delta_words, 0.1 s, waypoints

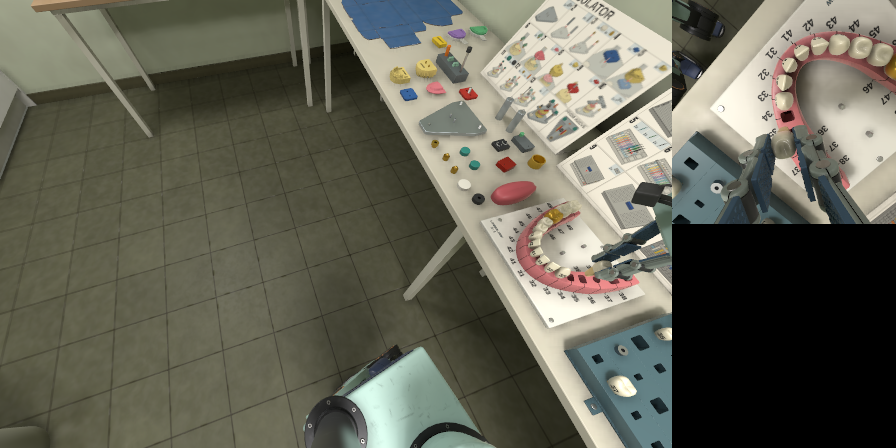R 503 479 183, 0 100 -1, 25 1 97, 21. Base. Camera 614, 0 87 49, 100 0 0

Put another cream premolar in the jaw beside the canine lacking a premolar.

R left 1 down 4 away 5 ccw 1 close 5 B500500500
